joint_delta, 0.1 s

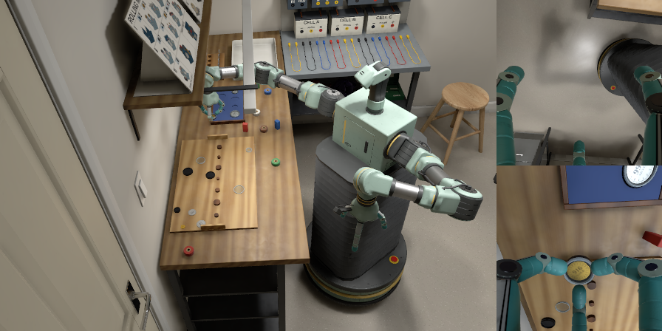R joints 103 80 -90 67 -140 130 8, 390 -666 113, -1 1 -100, -37 93 1, 33, tips 0 -24 132, 21 12 132, -21 12 132. L joints 129 58 -106 113 -106 121 -77, 402 300 215, 0 1 -100, 0 -100 -1, 142, tips 0 82 147, 71 -41 147, -71 -41 147. Torso joints 267. Base. Camera 1188 849 1451, -39 -59 -71, -80 59 -6

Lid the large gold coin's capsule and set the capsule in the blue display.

R500495500502497503504485t500506497i490495495m509495495 L497502496493498498492500 B477483459
